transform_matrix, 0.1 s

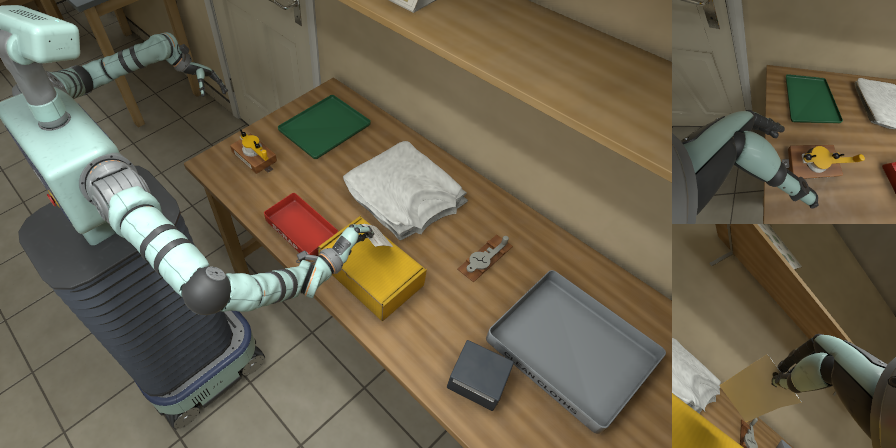R 455 -542 219, 82 0 -57, 57 0 82, 0, tips 12 37 104, 17 45 105, 1 43 105. L 495 220 223, -12 -77 -63, -88 -21 43, 81, tips 12 10 103, 18 -88 105, 3 -89 105. Base. Camera -90 -1116 1269, 38 49 -78, 75 -66 -4
right matrix: -0.002 0.574 0.819 0.455 1.000 -0.001 0.003 -0.542 0.002 0.819 -0.574 0.219; gripper: 0.000; thumb: 0.012 0.037 0.104; index: 0.017 0.045 0.105; middle: 0.001 0.043 0.105
left matrix: 0.463 -0.878 -0.120 0.495 -0.602 -0.212 -0.770 0.220 0.651 0.429 -0.626 0.223; gripper: 0.081; thumb: 0.012 0.010 0.103; index: 0.018 -0.088 0.105; middle: 0.003 -0.089 0.105
base: 0.000 0.000 0.000

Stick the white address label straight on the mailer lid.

right matrix: -0.002 0.574 0.819 0.455 1.000 0.001 0.002 -0.539 0.000 0.819 -0.574 0.220; thumb: 0.012 0.059 0.094; index: 0.017 0.030 0.097; middle: 0.004 0.034 0.100
left matrix: 0.463 -0.878 -0.120 0.495 -0.599 -0.211 -0.772 0.222 0.653 0.430 -0.624 0.222; thumb: 0.013 0.010 0.103; index: 0.018 -0.089 0.105
